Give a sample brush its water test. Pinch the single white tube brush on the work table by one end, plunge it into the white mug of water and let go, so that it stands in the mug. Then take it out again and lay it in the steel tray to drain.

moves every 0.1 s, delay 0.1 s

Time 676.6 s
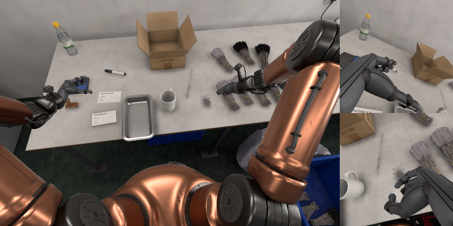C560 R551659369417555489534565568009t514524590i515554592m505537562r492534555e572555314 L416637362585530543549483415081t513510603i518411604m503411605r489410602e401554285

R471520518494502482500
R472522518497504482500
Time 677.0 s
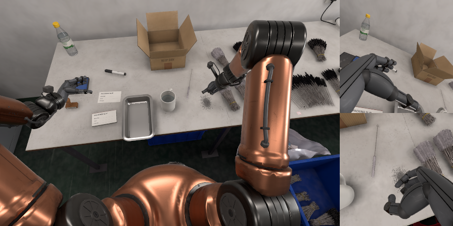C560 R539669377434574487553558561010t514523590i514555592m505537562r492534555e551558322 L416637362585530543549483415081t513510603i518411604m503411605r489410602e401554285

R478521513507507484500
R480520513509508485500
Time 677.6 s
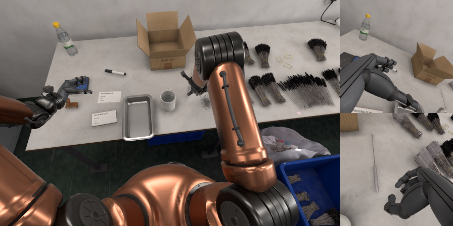C560 R528683386461591513578525558010t514523590i514555592m505537562r492534555e527568326 L416637362585530543549483415081t513510603i518411604m503411605r489410602e401554285

R496513504514508492500
R496511504514507493500
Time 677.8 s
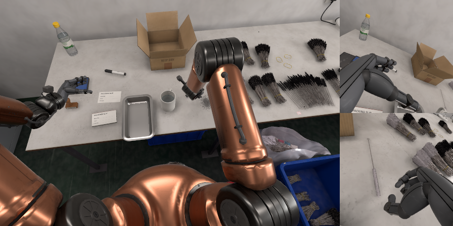C560 R527686386466591522582517555010t514523590i514555592m505537562r492534555e528572328 L416636362585530543549483415081t513510603i518411604m503411605r489410602e401554285

R497508503511506495500
R498506502508504497500
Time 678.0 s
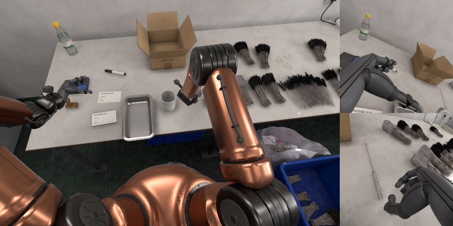C560 R527689388474590536586505551010t514523590i514555592m505537562r492534555e526576329 L416637362585530543549483415081t513510603i518411604m503411605r489410602e401554285

R499503501504502498500
hold
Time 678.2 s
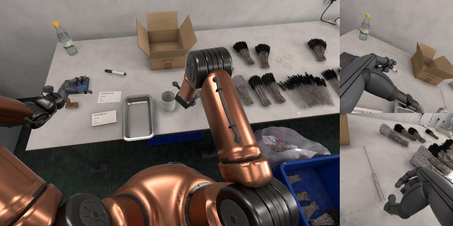C560 R526690388477588541587501549010t514523590i514555592m505537562r492534555e524579329 L416637362585530543549483415081t513510603i518411604m503411605r489410602e401554285

hold
R500501501t500499501i500501500
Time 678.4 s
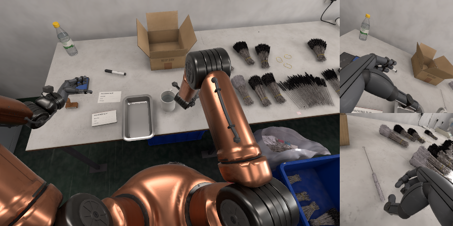C560 R526690388477588541588500548010t514523590i514555592m505537562r492534555e524580329 L416637362585530543549483415081t513510603i518411604m503411605r489410602e401554285

R498508507t499490501i499510500
R496516512
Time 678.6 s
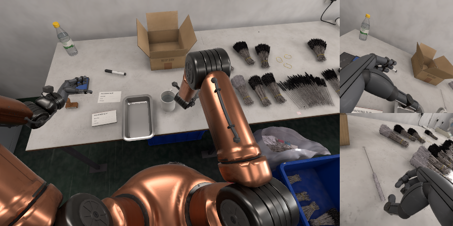C560 R526690389477588541588500548010t514523590i514556592m505537562r492534555e523580329 L416637362585530543549483415081t513510603i518411604m503411605r489410602e401554285

R496519513t499491500
R497519511
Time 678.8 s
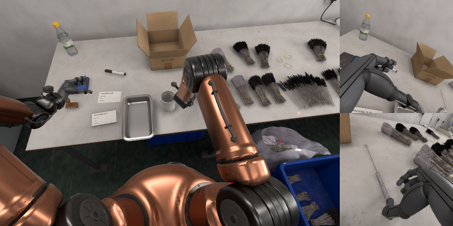C560 R525695392477589541588500548022t513515591i514564592m505537562r492534555e523584329 L416637362585530543549483415081t513510603i518411604m503411605r489410602e401554285

R498517507t500499499
R499513503
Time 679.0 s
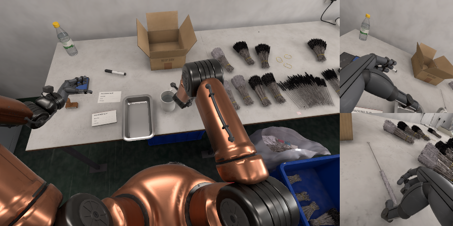C560 R525699394477589541588500548025t513513591i513565592m505537562r492534555e522590330 L416637362585530543549483415081t513510603i518411604m503411605r489410602e401554285

R500507500
R500502499501500500500
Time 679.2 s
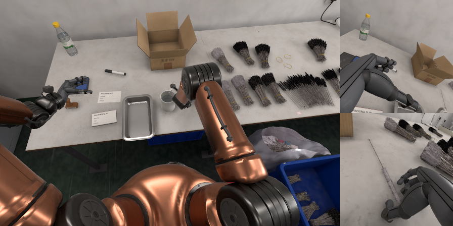C560 R525702395477589541588500548025t513513590i513565592m505537562r492534555e522593330 L416637362585530543549483415081t513510603i518411604m503411605r489410602e401554285

hold
hold
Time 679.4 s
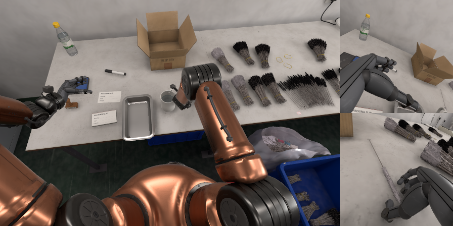C560 R525702395478588541588500548025t513513590i513565592m505537562r492534555e522594330 L416637362585530543549483415081t513510603i518411604m503411605r489410602e401554285

Rt500504500i500495499
Ri500495500
